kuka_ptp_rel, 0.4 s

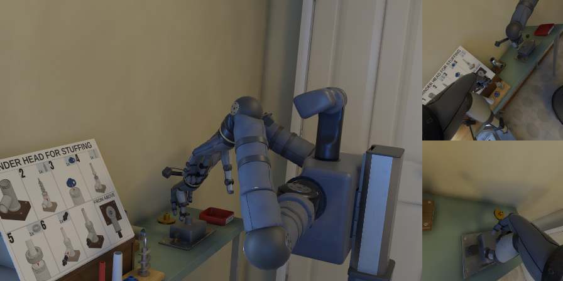R joints 115 0 -110 95 -96 92 -51, 504 34 96, 0 0 -100, 79 -62 0, 21, tips 15 22 124, 15 72 125, 7 43 74, -10 41 66, -22 40 59. L joints 97 98 -30 128 123 -105 23, 250 350 317, 0 0 -100, -94 34 0, 96, tips 15 12 123, 21 -106 124, 4 -106 125, -13 -107 122, -28 -104 102. Torso joints 620. Base. Camera -262 1520 669, 40 -90 -19, -91 -42 7

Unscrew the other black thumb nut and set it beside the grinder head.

R: PTP_REL {A1 -5.86, A2 -5.51, A3 3.63, A4 -6.99, A5 -0.35, A6 8.07, A7 6.97}
R: GRIP(21.3)
R: SET_ring({ring_x 0.0, ring_y -1.0, ring_z 0.5})
R: SET_little({little_x 0.8, little_y -1.1, little_z 0.9})
L: PTP_REL {A1 0.06, A2 0.16, A3 0.04, A4 -0.01, A5 0.12, A6 -0.01, A7 -0.09}
